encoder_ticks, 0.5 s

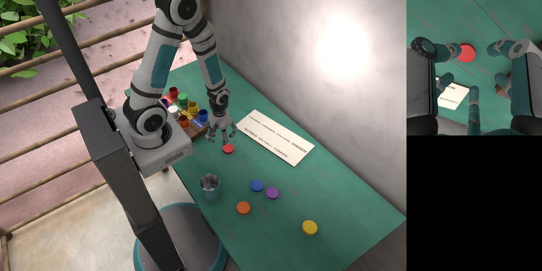R joints -4 24 145 2 11 -75, 356 21 140, 0 1 -100, 23 97 1, 70, tips 0 -43 146, 41 -13 146, 25 34 146, -25 35 147, -41 -13 146. Torso joints 890. Base. Camera -66 -694 1123, 28 59 -76, 86 -51 -9
2008,2326,3695,2075,2170,1191,70,0,-43,146,41,-13,146,25,34,146,-25,35,147,-41,-13,146,890,0,0,2048

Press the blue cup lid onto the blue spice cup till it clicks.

2265,2354,3632,2056,2208,926,70,0,-43,146,41,-13,146,25,34,146,-25,34,147,-41,-14,146,890,0,0,2048
